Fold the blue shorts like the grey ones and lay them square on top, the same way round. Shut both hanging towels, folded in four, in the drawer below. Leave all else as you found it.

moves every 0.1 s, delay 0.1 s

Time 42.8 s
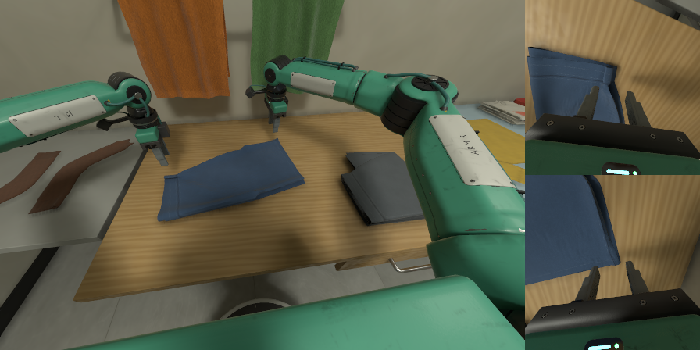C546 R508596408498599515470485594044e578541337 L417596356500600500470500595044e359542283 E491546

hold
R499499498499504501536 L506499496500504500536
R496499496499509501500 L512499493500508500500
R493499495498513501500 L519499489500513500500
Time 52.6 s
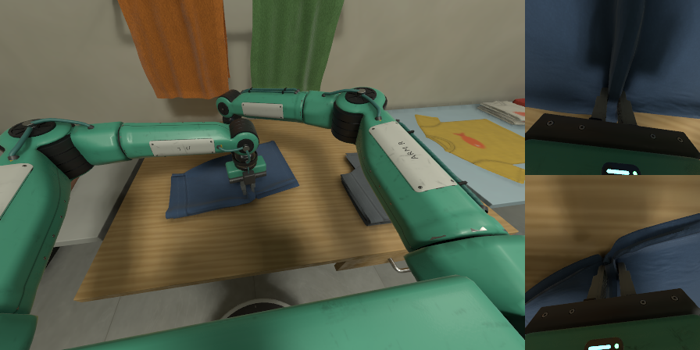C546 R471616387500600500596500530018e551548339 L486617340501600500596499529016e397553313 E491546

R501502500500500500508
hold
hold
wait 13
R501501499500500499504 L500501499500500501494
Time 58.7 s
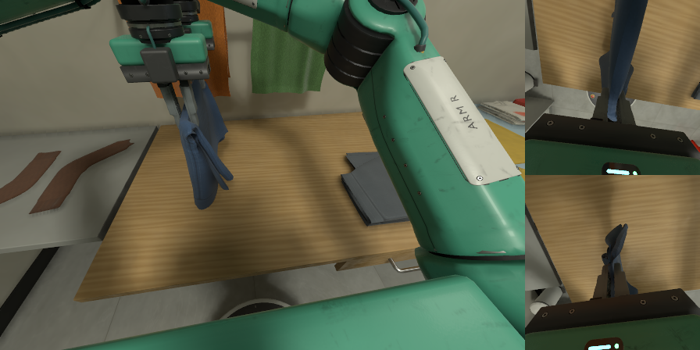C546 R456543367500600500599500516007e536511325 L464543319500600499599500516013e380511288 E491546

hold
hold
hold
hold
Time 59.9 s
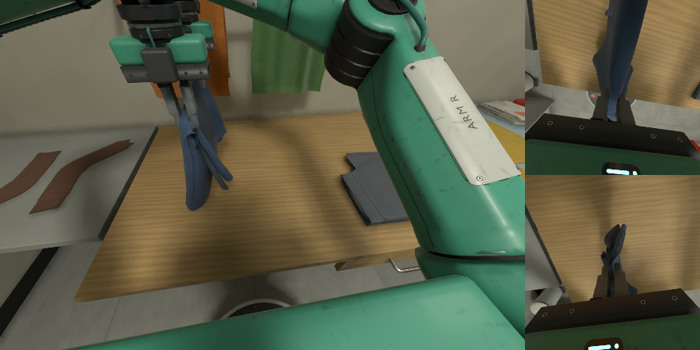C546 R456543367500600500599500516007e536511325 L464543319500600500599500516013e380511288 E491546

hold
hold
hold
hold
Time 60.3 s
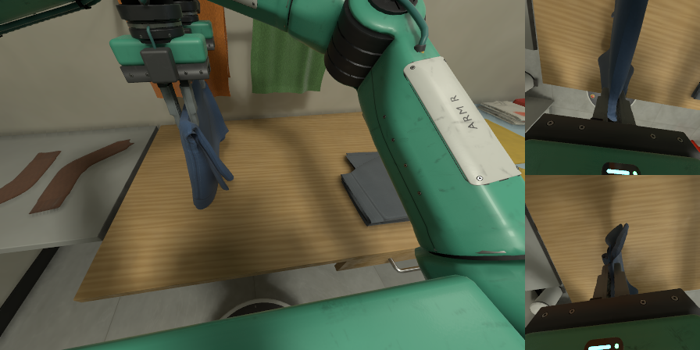C546 R456543367500600500599500516007e536511325 L464543319500600500599500516013e380511288 E491546

hold
hold
hold
hold
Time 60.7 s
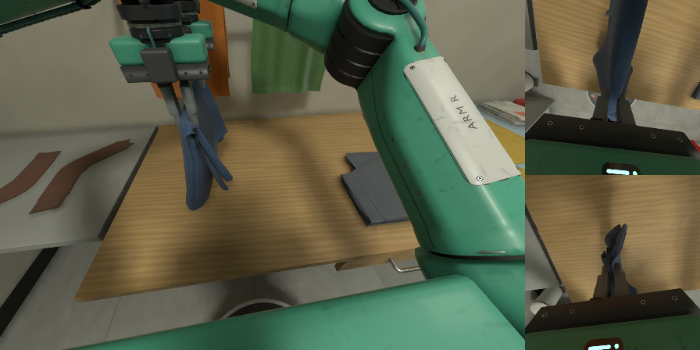C546 R456543367500600500599500516007e536511325 L464543319500600500599500516013e380511288 E491546

hold
hold
hold
hold
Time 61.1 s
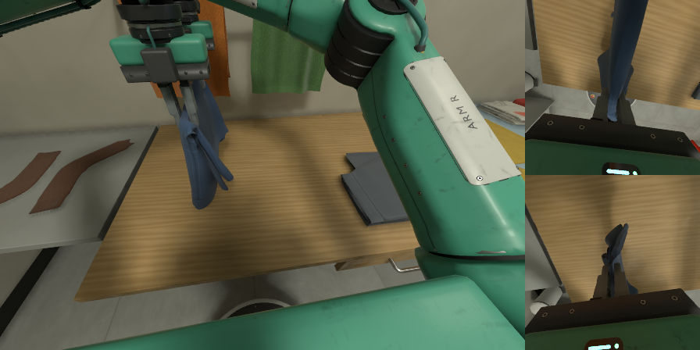C546 R456543367500600500599500516007e536511325 L464543319500600500599500516013e380511288 E491546

hold
hold
hold
hold
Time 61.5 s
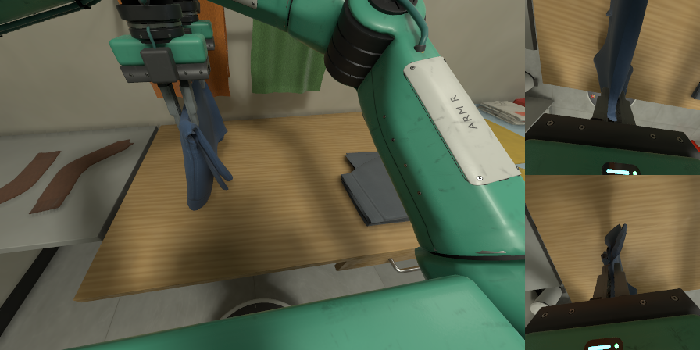C546 R456543367500600500599500516007e536511325 L464543319500600500599500516013e380511288 E491546

B499495500
B498487500
B497477500
B495468500
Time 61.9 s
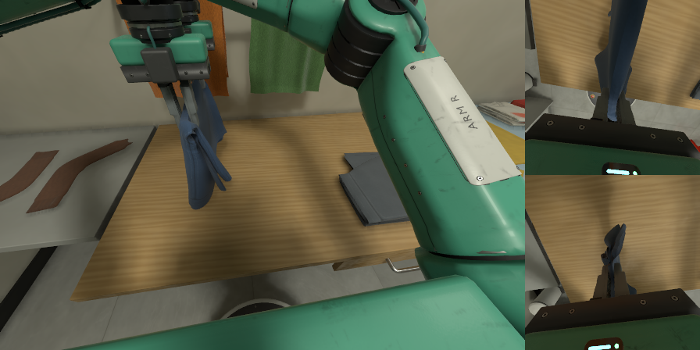C546 R457543368501600500599499516007e537511325 L464543319501600500599499516013e381510288 E491546

B493460500
B492453500
B492447500
B491442501
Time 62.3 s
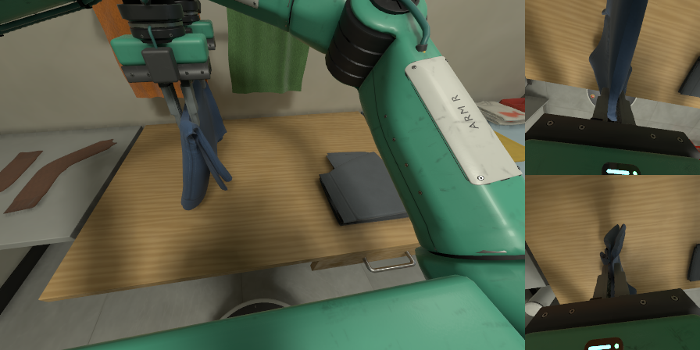C546 R456543367500600500599500516007e537511325 L464543319500600500599500516013e380510288 E491546

B490437501
B490434500
B490432500
B489432500
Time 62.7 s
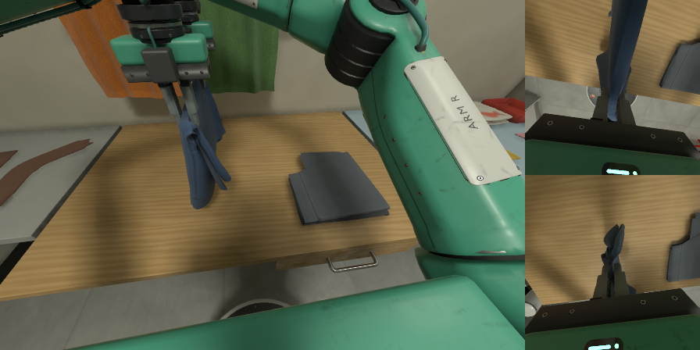C546 R456543368500600500599500516007e536511325 L464543319500600500599500516013e380511288 E491546

B489434500
B490436500
B491440500
B491445500
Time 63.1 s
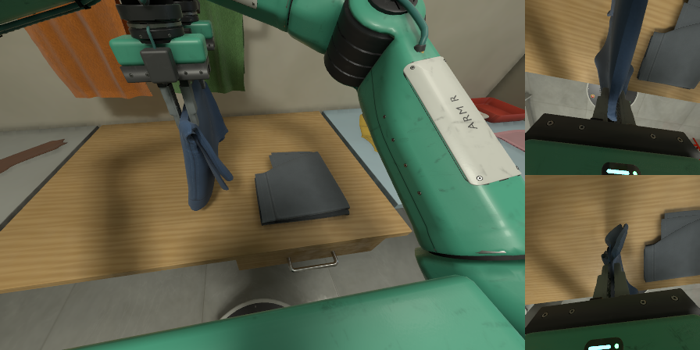C546 R456543367500600500599500516007e535511325 L464543319500600500599500516013e379511288 E491546

B492451500
B493457500
B495465500
B496474500
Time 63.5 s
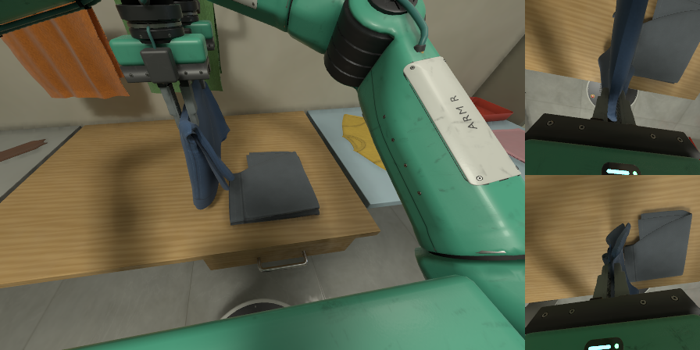C546 R456543368500600500599500516007e535512325 L464543319500600500599500516013e379511288 E491546

B497483500
B499492500
hold
hold
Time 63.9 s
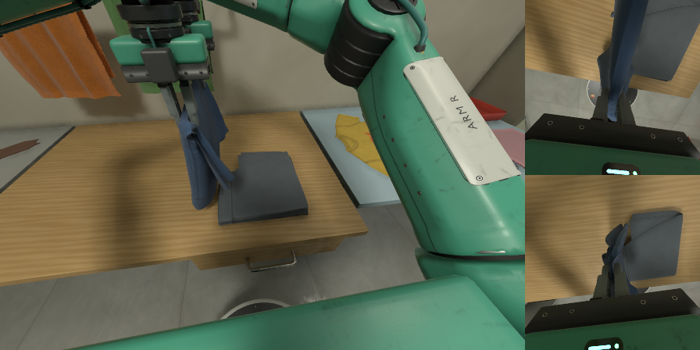C546 R456543368500600500599500516007e535512325 L464543319500600500599500516013e379511288 E491546

hold
hold
hold
hold
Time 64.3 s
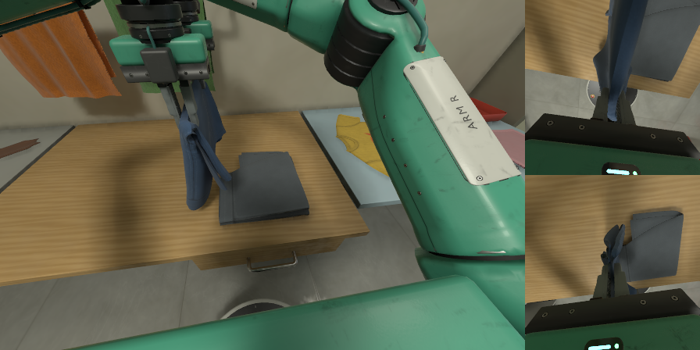C546 R456543367500600500599500516007e536511325 L464543319500600500599500516013e379511288 E491546

hold
hold
hold
hold
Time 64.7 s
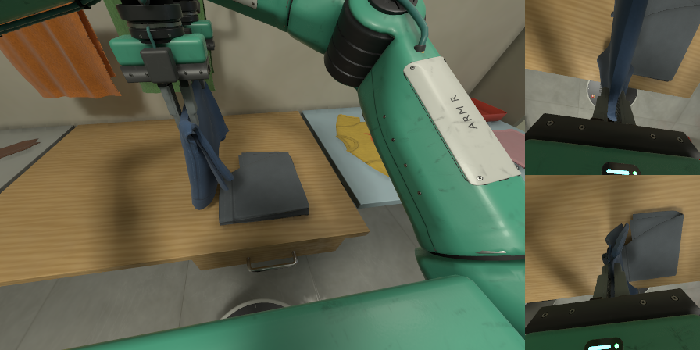C546 R456543367500600500599500516007e536511325 L464543319500600500599500516013e380511288 E491546

hold
hold
hold
hold
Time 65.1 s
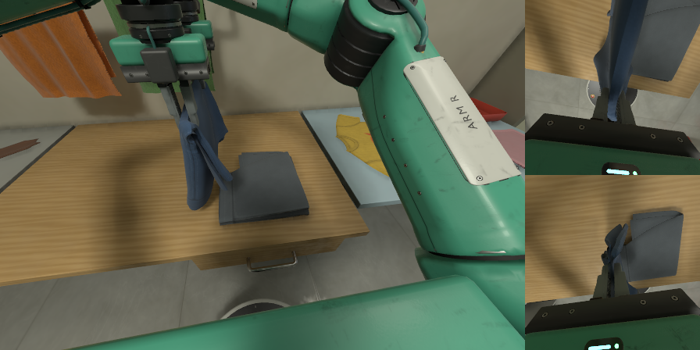C546 R456543367500600500599500516007e536511325 L464543319500600500599500516013e380511288 E491546

hold
hold
hold
hold
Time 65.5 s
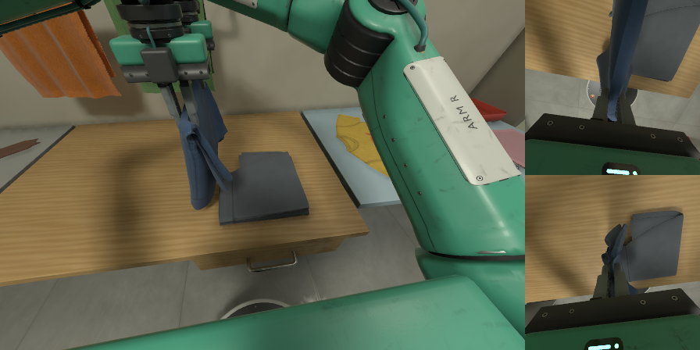C546 R456543367500600500599500516007e536511325 L464543319500600500599500516013e380511288 E491546

hold
hold
hold
hold
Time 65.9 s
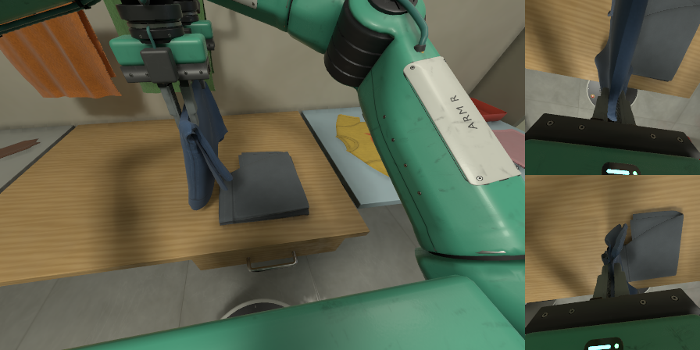C546 R456543367500600500599500516007e536511325 L464543319500600500599500516013e380511288 E491546

hold
hold
hold
hold
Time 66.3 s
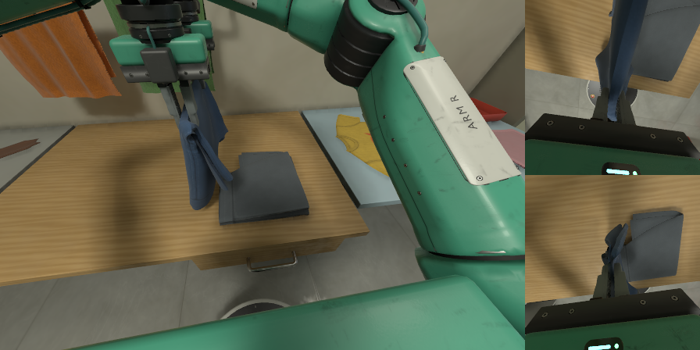C546 R456543367500600500599500516007e536511325 L464543319500600500599500516013e380511288 E491546

hold
hold
hold
hold
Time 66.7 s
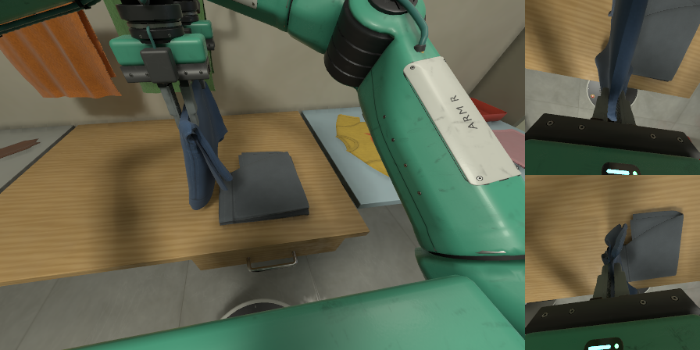C546 R456543367500600500599500516007e536511325 L464543319500600500599500516013e380511288 E491546

hold
hold
hold
hold
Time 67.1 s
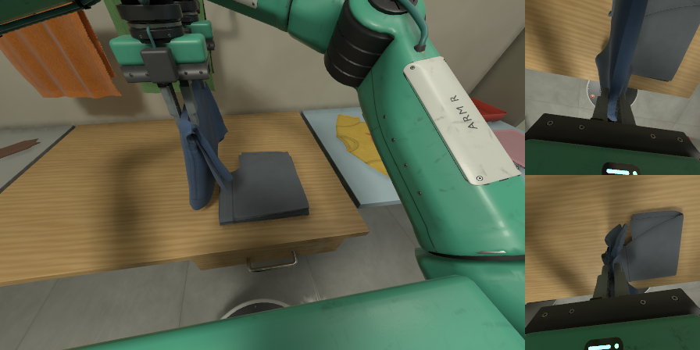C546 R456543367500600500599500516007e536511325 L464543319500600500599500516013e380511288 E491546

hold
hold
R501501499500500502500 L501501499500500503500
R500503498499500505500 L500503499499500505500
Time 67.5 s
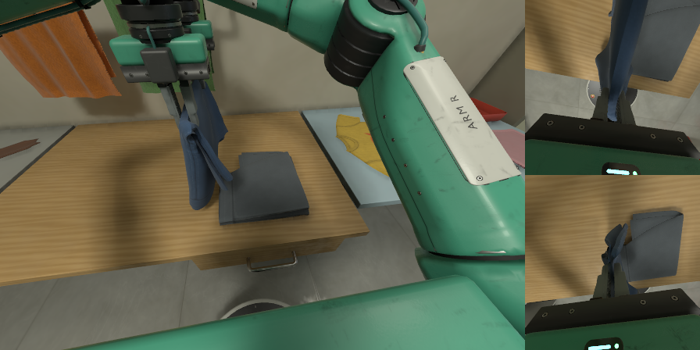C546 R456543368499600500599501516007e537512326 L464544319499600499599501516013e380510288 E491546

R501506499499500508500 L501505499499500508500e510490501
R501508499499501510500 L501508499499500510500e514481497
R502509498498501511500 L501509498499500511500e517479496
R502510499498500512500 L501510499498501511500e519480497
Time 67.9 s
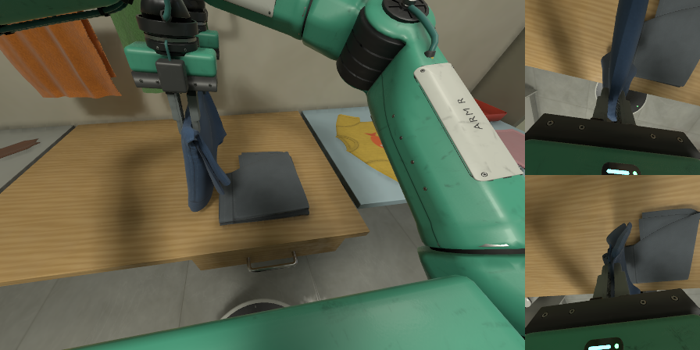C546 R456547367486599498598514515007e545515329 L463547319485599498598515516013e386503287 E491546

R501511499498500512500 L502510500498501511500e521480498
R502511499498500511500 L503511500499500511500e523480498
R503511499499500511500 L503511499499500511500e525481498
R504512499499500511500 L504512498499500511500e527483499
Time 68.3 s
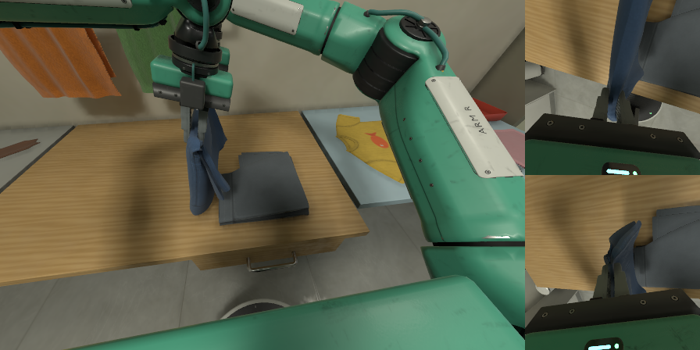C546 R456553367469595495594531515007e556522333 L464553319469595495594532514013e396494286 E491546

R506514499498500511500 L506513499498500511500e528489504
R507514500498500511500 L507514500498500510500e529491506
R506511501499501509500 L506512500499500508500e526491503
R505508499499500506500 L504508499500500506500e520493501
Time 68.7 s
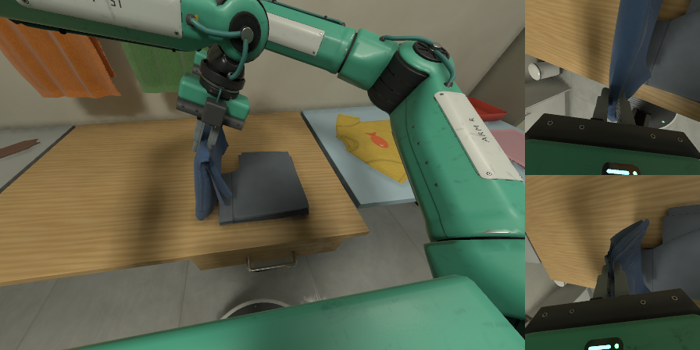C546 R459559368455589493588545514007e567530335 L466559320455589493588546514013e408489287 E491546

R502503498500500503500 L502503498500500503500e511497502
R500500499500500501500
hold
hold
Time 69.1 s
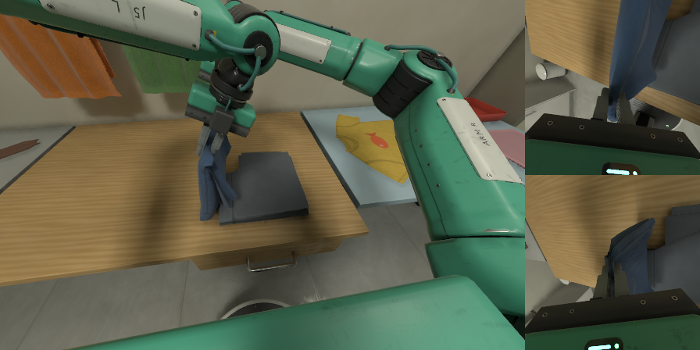C546 R459560368453588493587548514007e569531336 L467560320452588492587548514013e411488287 E491546

R500499499 L500499499
hold
hold
hold
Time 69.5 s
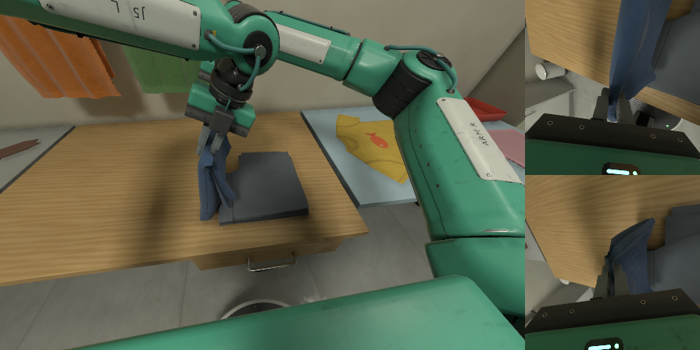C546 R459560368453588493587548514007e569531336 L467560320453588492587548514013e411488287 E491546

R500499499500500501500
hold
hold
hold
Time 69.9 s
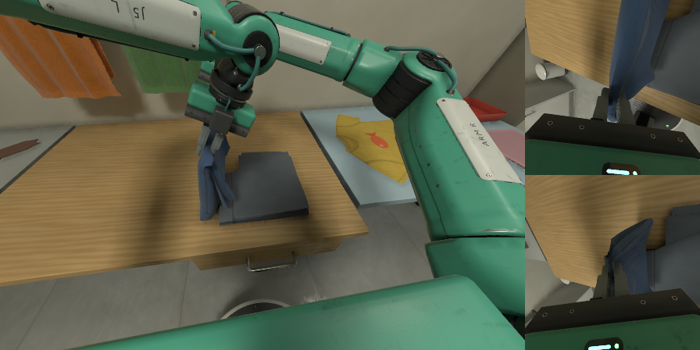C546 R459560368452588493587548514007e569532336 L467560320453588492587548514013e411488287 E491546

hold
hold
R502502499500500501500 L502502499500500501500
R503506499500500502500 L504506499500500502500
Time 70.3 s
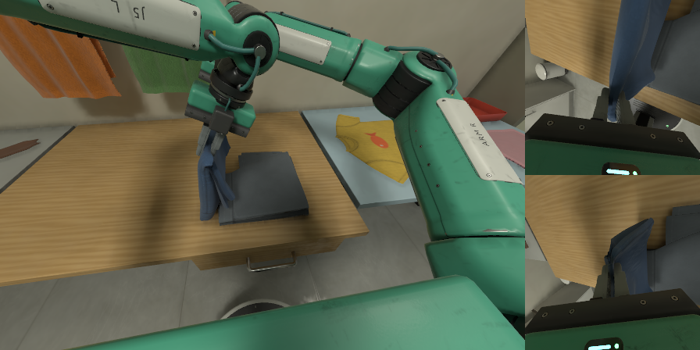C546 R460561368452587493586549514007e570532336 L467561320452587492586548514013e411488288 E491546

R505510500500500503500 L506510500500500503500
R507512500499500504500 L507513500499500504500
R508514500499500505500 L507515500499500504500
R507514500499500505500 L507514500500500504500
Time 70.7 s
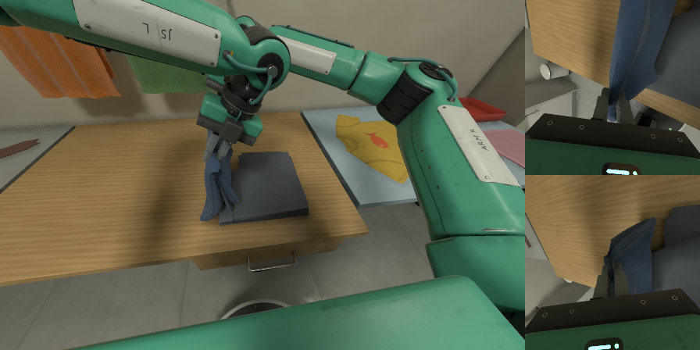C546 R462566368447585492584553513007e575538337 L470566320447585491584553513012e417490291 E491546

R505511500 L506511500500500503504e515504506
R504507499500500502500 L504508499500500502504
hold
hold
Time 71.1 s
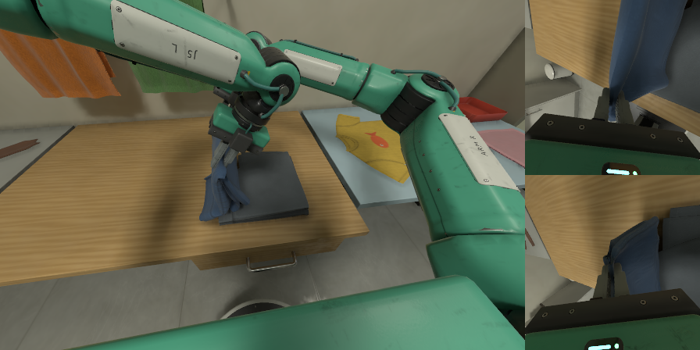C546 R464570369444583491582556513007e578541337 L471570320444583491582556513011e421491293 E491546

hold
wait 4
R499499499
L499500499
R499499499
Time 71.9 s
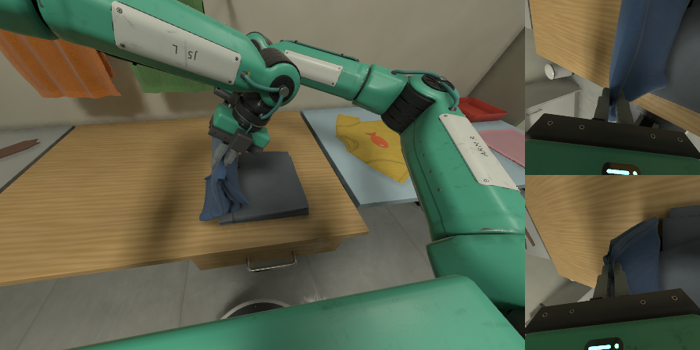C546 R464570369444583491582556513007e578541337 L471570320445583491582556513011e421491293 E491546

hold
hold
hold
B500498500
B500488500
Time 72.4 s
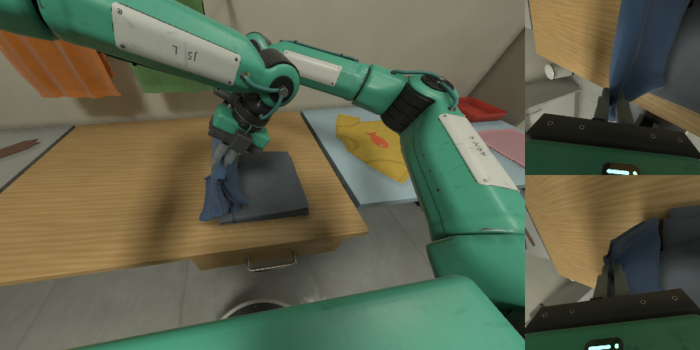C546 R464570369444583491582556513007e578541337 L471570320445583491582556513011e421491293 E491546

L500499499500500501500 B500472500
B500461499
B500459499
R502499499500500501500 B500468499
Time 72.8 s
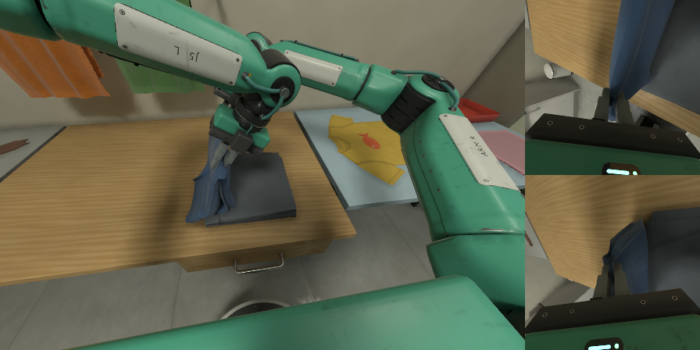C546 R464570369444582491581557513007e578541337 L471570320444582491581557513011e421491293 E491546

B500484500
hold
hold
hold
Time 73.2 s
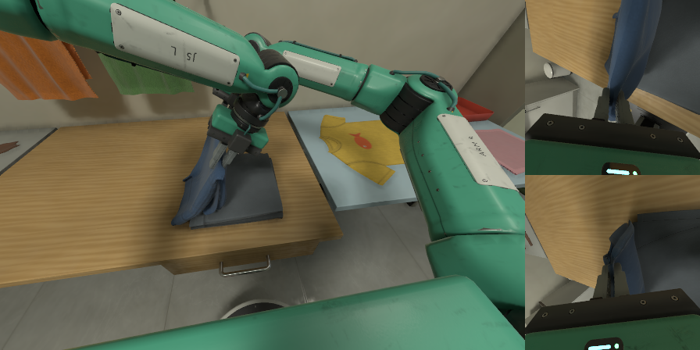C546 R463570368445583491582556513007e578541337 L471570320444583491582556513011e421491293 E491546

hold
hold
hold
hold
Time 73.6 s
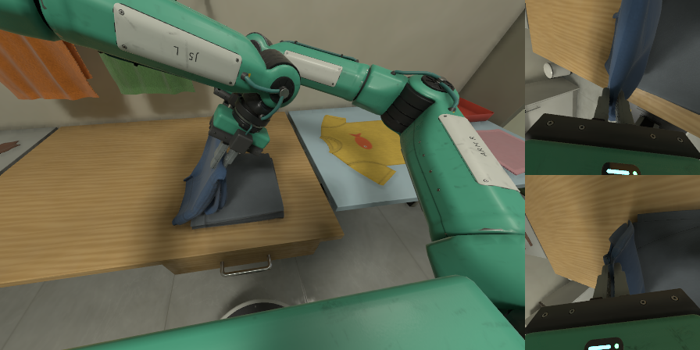C546 R464570369444582491581557513007e578541337 L471570320444582491581557513011e421491293 E491546

hold
R500499499
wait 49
R503501499 L503502499
R507504499500500501500 L508505499500500501500
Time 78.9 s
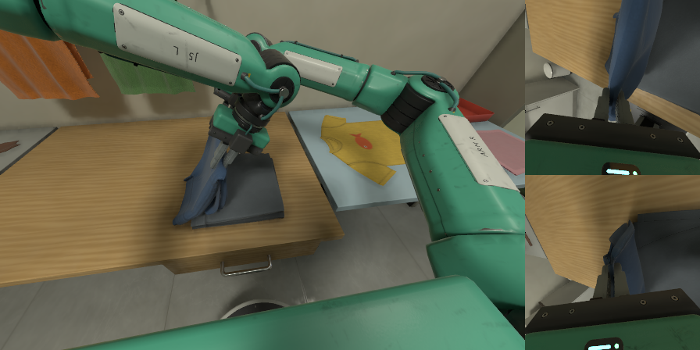C546 R464570369444582491581557513007e579542337 L471570320444582491581557513011e422491293 E491546

R512508500500500502500 L512508500
R515511500500500502500 L515510500500500501500
R515512501500500502500 L516511500500500502500
R515512500 L516512500
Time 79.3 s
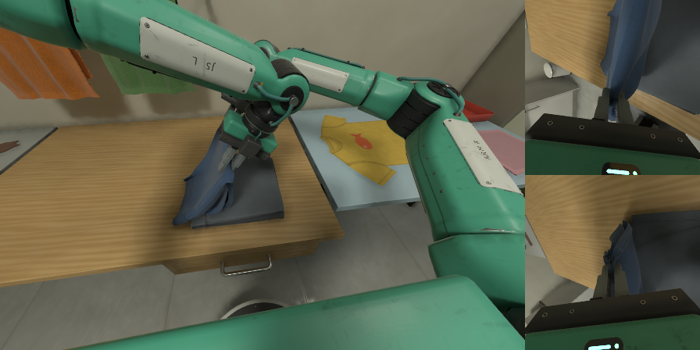C546 R469575369442581491580558513007e585546336 L477574321442581491580558513011e429494297 E491546

R515513500500500502500 L515513500500500501500
R514513500 L514513500500500501500e520509507
R513513501499500502500 L513513500500500502500e520509507
R513514500 L513513500e519511508
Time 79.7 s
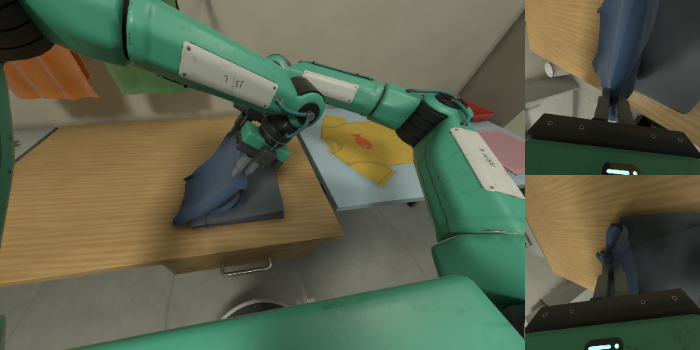C546 R476580370440580491579560513007e592551334 L483580322440580491579561512011e438498300 E491546

R512514500500500501500 L513514500500500501500e518512508
R512514501500500502500 L512515501500500501500e518513507
R512515501 L512515500500500501500e517513507
R512515501500500502500 L512515500500500501500e517514507
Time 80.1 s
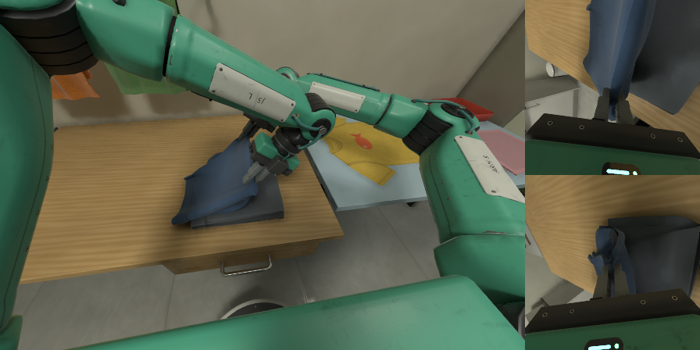C546 R482587371438578490577563512007e598556332 L489587322438578491577562512011e445502303 E491546

R511515500 L511515500500500502500e517514507
R512515500500500501500 L511515501e517514507
R511515500500500501500 L512515501e516514506
R512516501 L512516501500500500500e515515505
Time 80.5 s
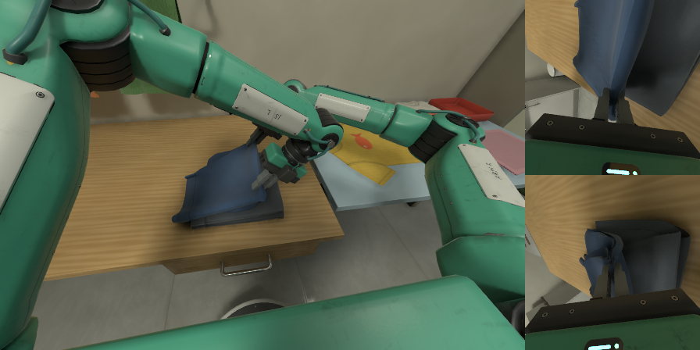C546 R487595371437577490576564512007e602560330 L494595323436577490576564512011e452508305 E491546

R511516501 L511516500e514515505
R511515500 L511515500e513514505
R509512500 L509512500
R506509500 L506509500
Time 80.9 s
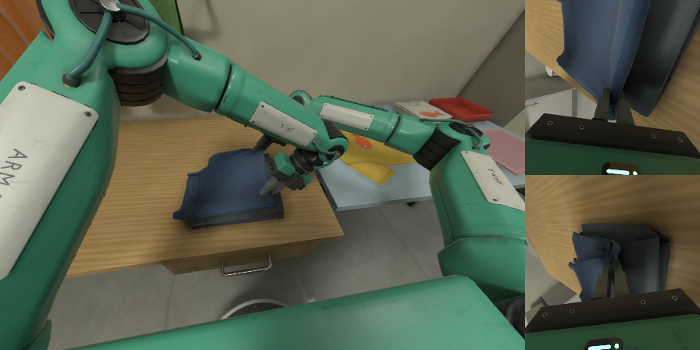C546 R492602372436577490576564512007e606564328 L500602324436576490575565512011e458513307 E491546

hold
R500500499 L500500499
hold
hold
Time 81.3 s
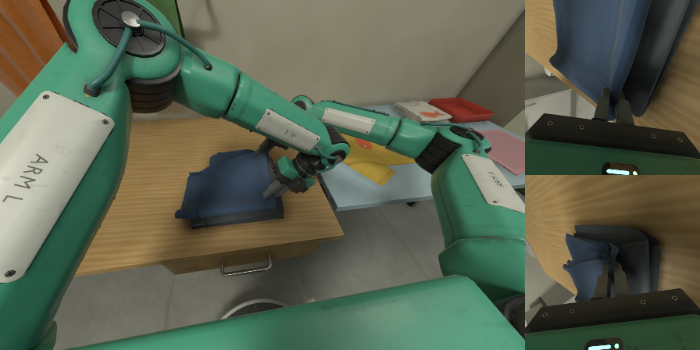C546 R493604372436577490576564512007e606565328 L501604324436576490576564512011e459514307 E491546

R502499499 L502500499
R504500499500500499500 L504500499500500499500
R507500498 L507500498500500498500
R509500498500500498500 L509501497
